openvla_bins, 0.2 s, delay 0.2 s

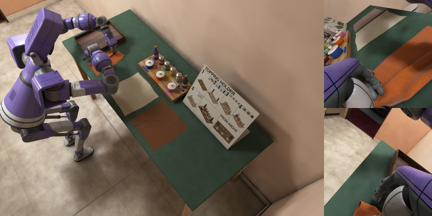R -511 -336 1793, 1 51 86, -61 -68 41, 23, tips 15 28 124, 24 65 125, 6 66 125, -10 41 66. L -369 -431 1848, 2 53 85, -61 -67 43, 23, tips 15 -28 124, 24 -66 125, 6 -66 125, -10 -41 66. Base. Camera 1367, -1 -52 -85

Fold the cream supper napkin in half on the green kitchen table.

127 122 119 128 128 128 94 129 121 128 128 135 128 128 135 128 128 128 128 128 121 119 128 128 128 98 128 135 128 128 121 128 129 121 128 128 128 128 128 128 128
